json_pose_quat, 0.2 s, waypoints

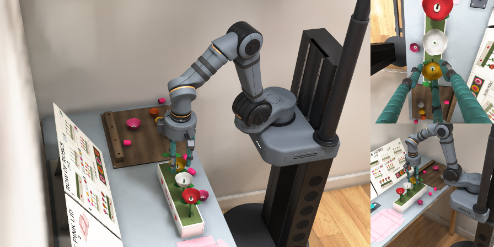R 462 145 152, 0 -1 -100, 67 75 -1, 51. Base. Camera 821 1331 1332, -23 -74 -63, -96 27 5
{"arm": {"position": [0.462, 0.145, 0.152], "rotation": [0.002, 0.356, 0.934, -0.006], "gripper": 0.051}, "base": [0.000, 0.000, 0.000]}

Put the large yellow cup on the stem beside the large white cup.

{"arm": {"gripper": 0.061}}
